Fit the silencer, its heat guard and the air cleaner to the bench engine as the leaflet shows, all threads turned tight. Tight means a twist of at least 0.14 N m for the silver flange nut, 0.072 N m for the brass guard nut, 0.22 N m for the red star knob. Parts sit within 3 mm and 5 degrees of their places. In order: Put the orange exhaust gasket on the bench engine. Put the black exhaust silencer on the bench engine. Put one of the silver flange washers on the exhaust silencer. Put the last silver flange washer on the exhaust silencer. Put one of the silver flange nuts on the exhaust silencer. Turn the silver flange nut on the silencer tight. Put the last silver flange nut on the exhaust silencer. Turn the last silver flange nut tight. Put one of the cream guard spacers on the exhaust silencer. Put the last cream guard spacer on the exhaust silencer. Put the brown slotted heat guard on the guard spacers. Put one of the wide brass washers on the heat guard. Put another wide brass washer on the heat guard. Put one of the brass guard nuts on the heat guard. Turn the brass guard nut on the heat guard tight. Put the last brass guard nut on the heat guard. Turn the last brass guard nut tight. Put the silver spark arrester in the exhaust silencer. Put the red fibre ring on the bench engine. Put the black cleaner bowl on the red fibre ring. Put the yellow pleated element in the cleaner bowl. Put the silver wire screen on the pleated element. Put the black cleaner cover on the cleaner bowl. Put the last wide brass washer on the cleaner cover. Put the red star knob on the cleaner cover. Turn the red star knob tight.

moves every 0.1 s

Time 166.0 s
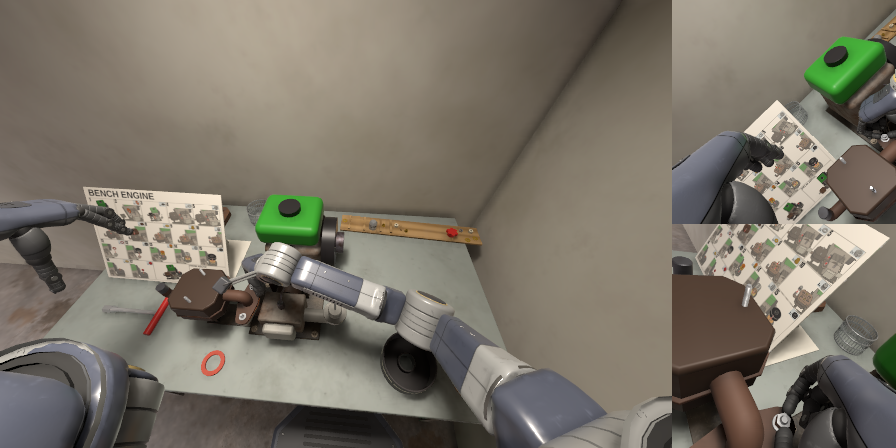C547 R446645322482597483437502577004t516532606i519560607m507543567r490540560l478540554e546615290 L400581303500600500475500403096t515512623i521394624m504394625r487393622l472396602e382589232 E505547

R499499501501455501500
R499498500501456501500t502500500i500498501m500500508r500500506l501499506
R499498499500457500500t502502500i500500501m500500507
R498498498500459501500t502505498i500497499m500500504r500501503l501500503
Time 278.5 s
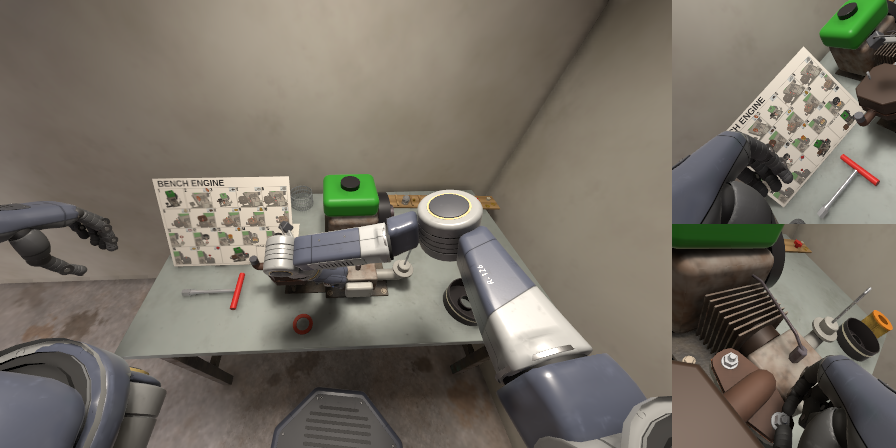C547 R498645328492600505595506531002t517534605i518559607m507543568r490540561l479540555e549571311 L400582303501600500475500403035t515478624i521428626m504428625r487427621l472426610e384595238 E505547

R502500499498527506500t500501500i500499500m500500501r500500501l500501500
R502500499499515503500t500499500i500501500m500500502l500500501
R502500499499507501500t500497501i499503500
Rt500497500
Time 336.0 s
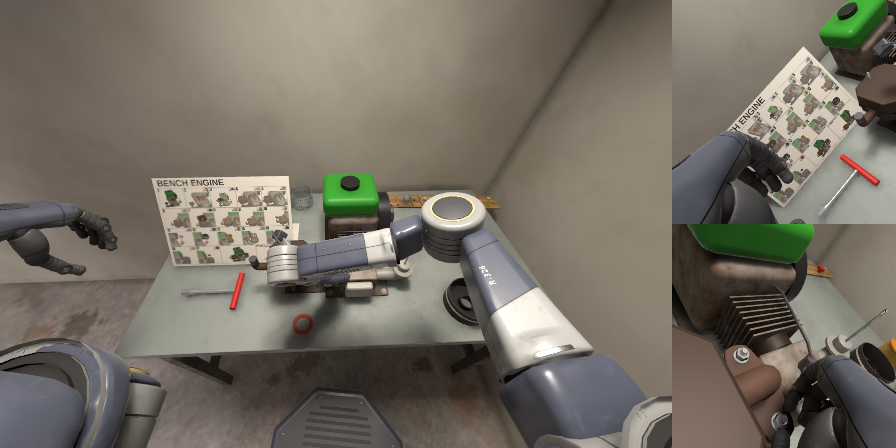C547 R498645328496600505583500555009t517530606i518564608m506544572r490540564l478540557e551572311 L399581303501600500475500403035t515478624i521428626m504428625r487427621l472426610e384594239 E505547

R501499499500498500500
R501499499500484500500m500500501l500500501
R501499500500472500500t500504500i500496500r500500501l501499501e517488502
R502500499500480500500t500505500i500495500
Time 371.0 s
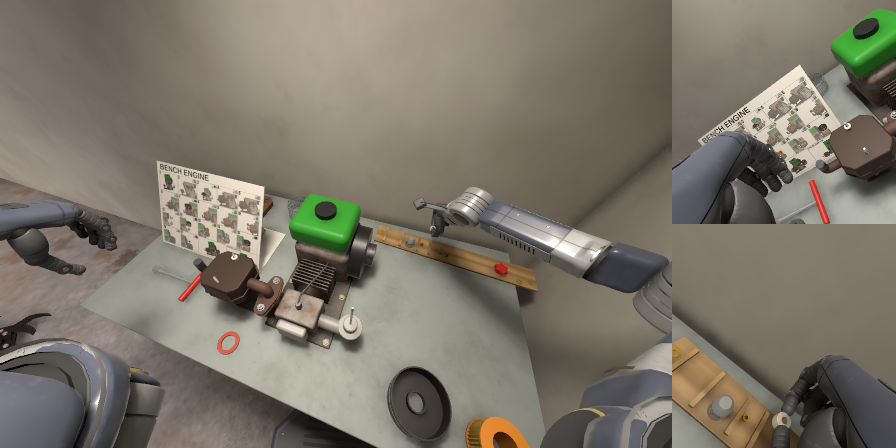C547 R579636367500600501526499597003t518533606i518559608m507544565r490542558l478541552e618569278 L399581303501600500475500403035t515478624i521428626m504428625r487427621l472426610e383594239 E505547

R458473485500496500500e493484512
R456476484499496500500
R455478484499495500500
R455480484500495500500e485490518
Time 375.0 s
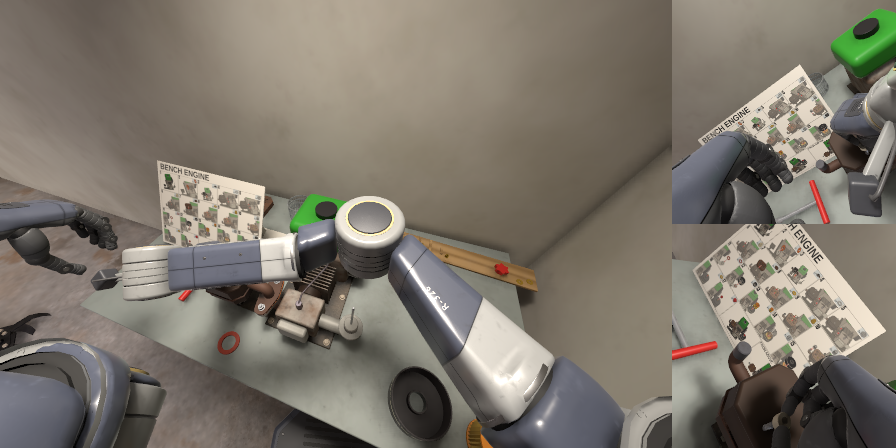C547 R432622317501600501481499598003t517533606i518559608m507544565r490542557l478541552e515564299 L400581303501600500475500403035t515478624i521428626m504428625r487427621l472426610e384594239 E505547

R501499498500500500500
hold
R501500499
R500501499499500501500
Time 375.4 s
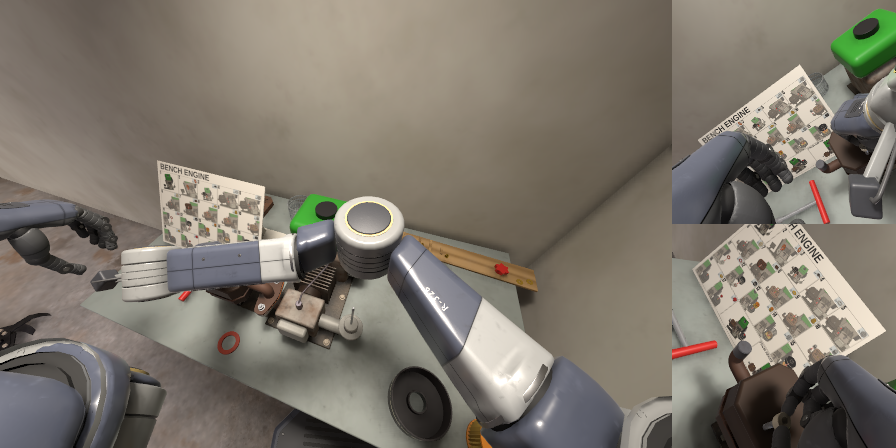C547 R431622317501600501481499598003t517533606i518559608m507544565r490542557l478541552e515564299 L400581303501600500475500403035t515478624i521428626m504428625r487427621l472426610e384594239 E505547

R500502499
R501503499500500500500
R502504499e498499499
R501504499
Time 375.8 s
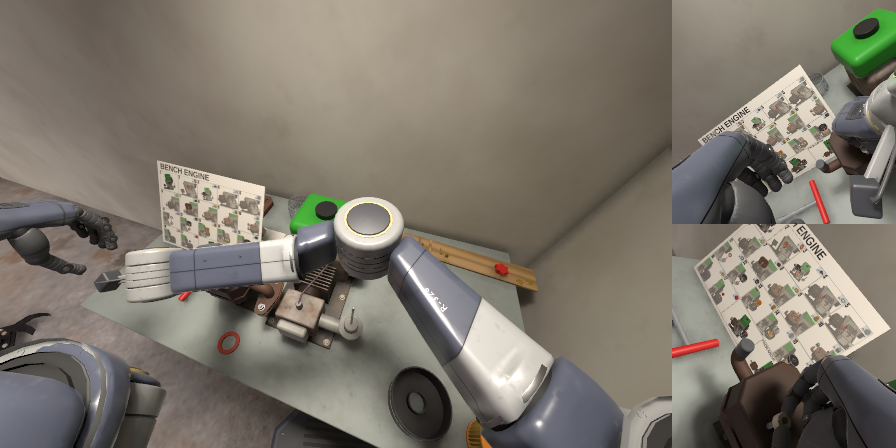C547 R431624317501600500481500598003t517533606i518559608m507544565r490542557l478541552e515564299 L400581303501600500475500403035t515478624i521428626m504428625r487427621l472426610e384594239 E505547

R501506499
R501509499
R501508499
R501506499i501496498
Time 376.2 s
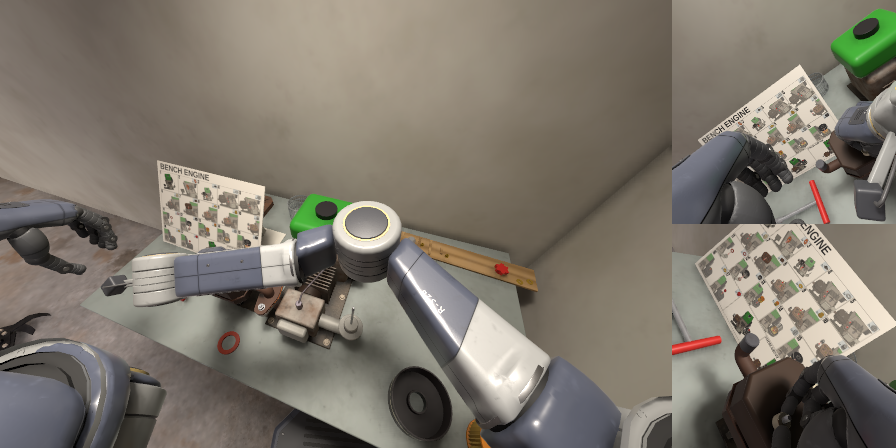C547 R431628317501600500481500598003t517533606i518559608m507544565r490542557l478541552e514566298 L400581303501600500475500403035t515478624i521428626m504428625r487427621l472426610e384594239 E505547

R501503499t500501500i500499500
Rt500499500i500501500
Rt500497500i500502500
Rt500496500i500503499
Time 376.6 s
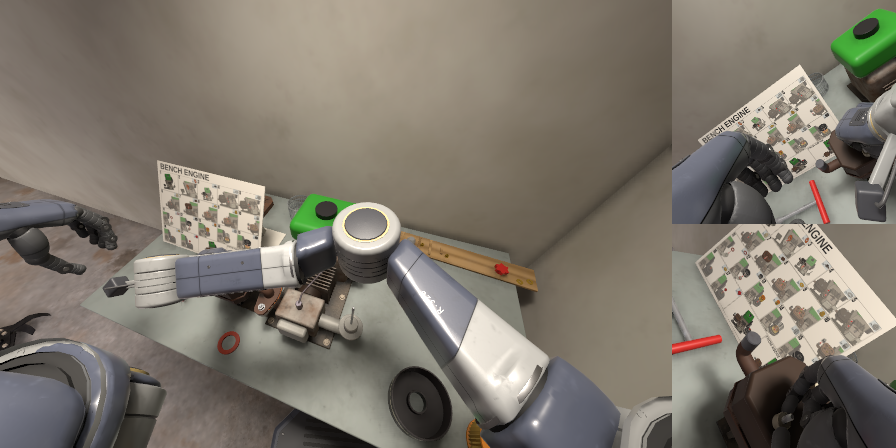C547 R431628317501600500481500598006t517531606i518560609m507544565r490542557l478541552e514567298 L400581303501600500475500403035t515478624i521428626m504428625r487427621l472426610e384594239 E505547

Rt500495500i500504500
Rt500498500i499505500m500500502r500500502l500500502
Ri499503500m500499505r500498503l501498503
Rm500499507r500498506l501498503
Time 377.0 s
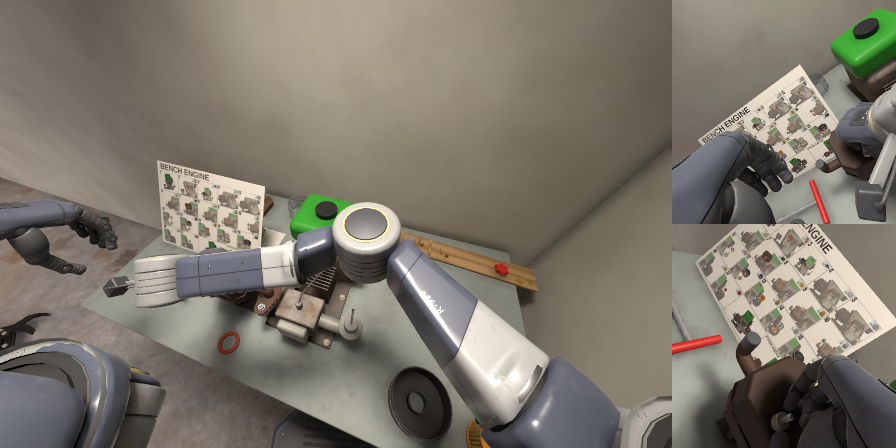C547 R431628317501600500481500598011t517528606i518565608m507543568r490541559l478540554e514567298 L400581303501600500475500403035t515478624i521428626m504428625r487427621l472426610e384594239 E505547

Rm499500506r500499505l500499502
Rm499500504r500500504l500500502
Rm500500503l500500502
Rm500500502r500500502
Rr500500502l500500502
hold
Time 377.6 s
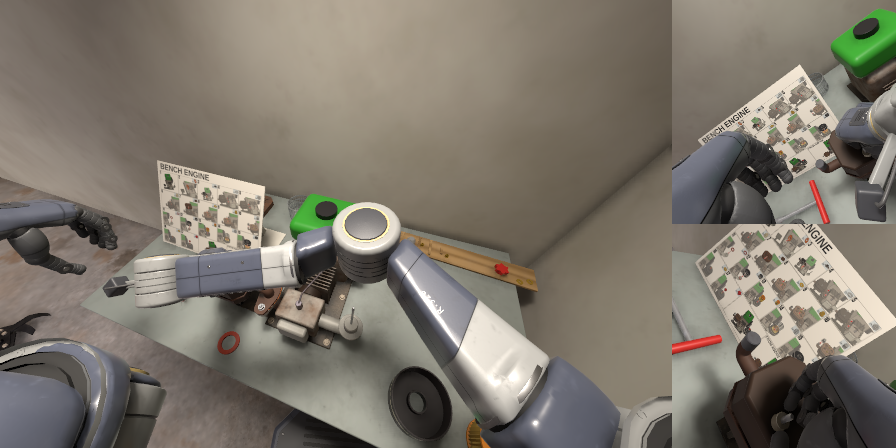C547 R431628317501600500481500598011t517528606i517565608m506543574r490541565l478539558e514567298 L400581303501600500475500403035t515478624i521428626m504428625r487427621l472426610e384594239 E505547

R501500498l501500502
R502500498
hold
hold
hold
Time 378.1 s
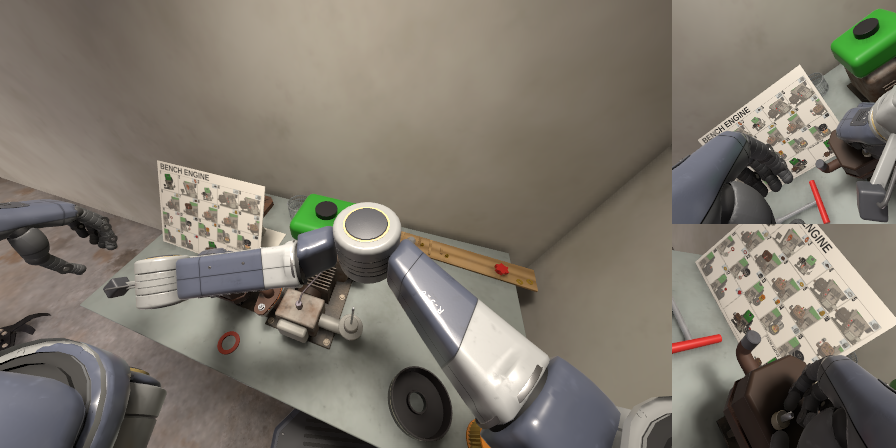C547 R432628317501600500481500598011t517528606i517565608m506543574r490541566l479539559e514567298 L400581303501600500475500403035t515478624i521428626m504428625r487427621l472426610e384594239 E505547

R501488499
R501475499500501500500
R501465502500506500500e495481497 Le500500499
R500459504500511501500e490478493
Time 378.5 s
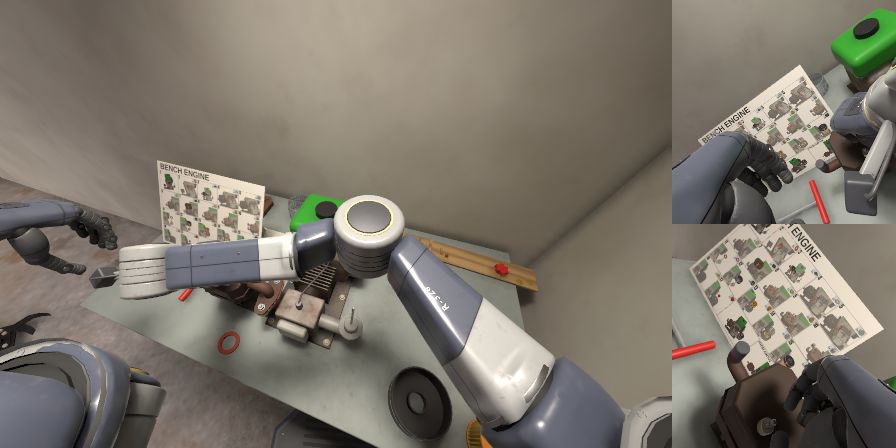C547 R432619317501600500485500599011t517528606i517565608m506543574r490541566l479539559e514562298 L400581303501600500475500403035t515478624i521428626m504428625r487427621l472426610e384594239 E505547

R499457506500513501500e487480490
R500459507500513500500e486482488
R500465507500510500500e489485489
R500473506500507500500e490488490
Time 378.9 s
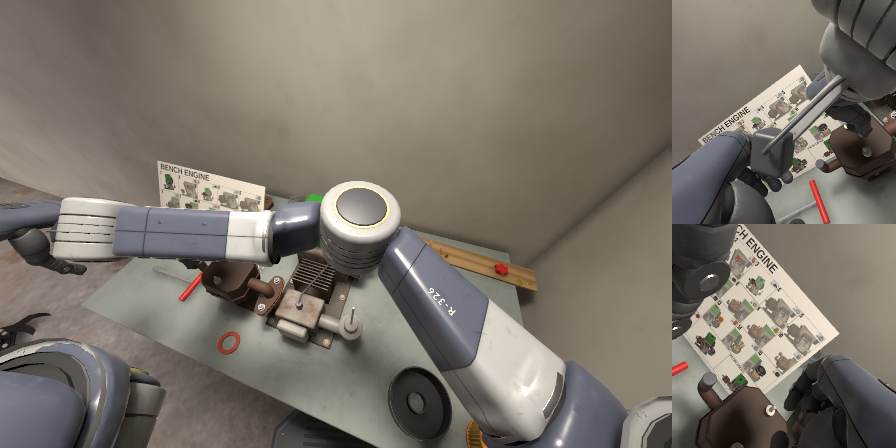C547 R431602321500600500504500600011t517528606i517565608m506543574r490541566l479539559e509554294 L400581303501600500475500403035t515478624i521428626m504428625r487427621l472426610e384594238 E505547

R501485503500504500500
R501495500
hold
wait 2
Rt500498504i500504505m500500504
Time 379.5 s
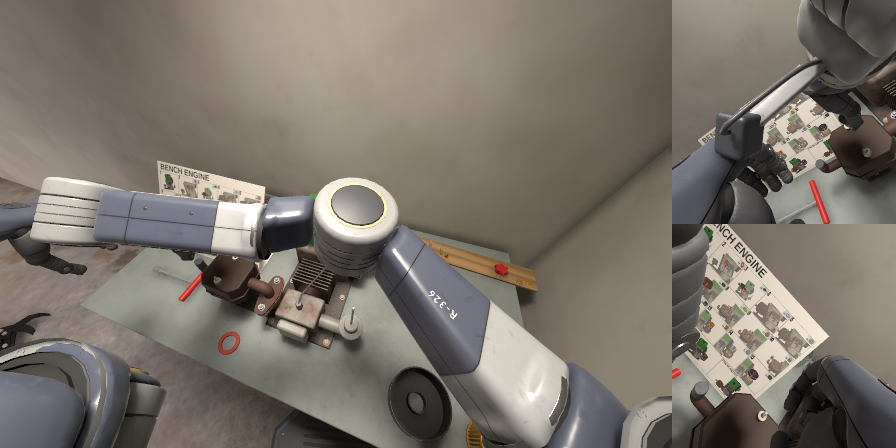C547 R431598322500600500507500600011t517528606i517565608m506543574r490541566l479539559e508552293 L400581303501600500475500403035t515478624i521428626m504428625r487427621l472426610e384594238 E505547

Rt500487514i498516515m499503521
Rt501474518i502530517m498524542
Rt499466513i505533510m500555545
Rt499472503i504523501m499554529
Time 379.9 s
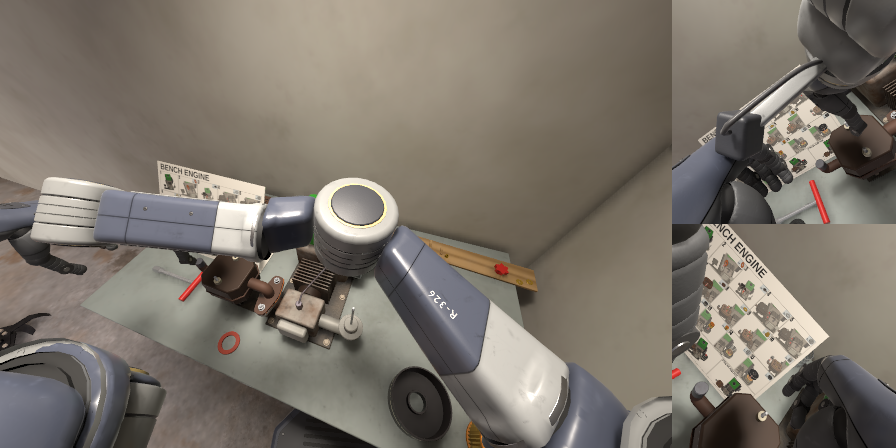C547 R431598322500600500507500600061t518504625i518595626m504564616r490541566l479539559e508552293 L400581303501600500475500403035t515478624i521428626m504428625r487427621l472426610e384594238 E505547

Rt497484498i505511498m502541509
Ri503503499m501518500
hold
hold
